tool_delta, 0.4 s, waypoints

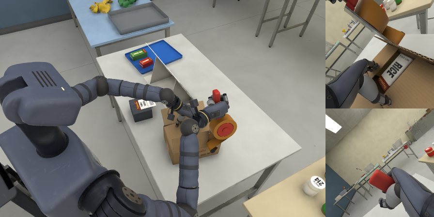R 219 666 675, 18 11 98, 98 -14 -17, 0, tips -6 22 121, 19 34 79, 4 31 77, -9 22 71, -18 26 84. L 103 903 691, 0 100 0, -100 0 1, 96, tips 16 7 124, 21 -104 125, 4 -105 125, -13 -105 122, -28 -102 104. Base. Camera 1024, -2 75 67, 100 3 0

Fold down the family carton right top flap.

R525504499498509505500t499501500i501501492m501500495r501500497l503500499 L499501502500500500499t501499500i500500500m500500501r500500500l500498500 B500500500
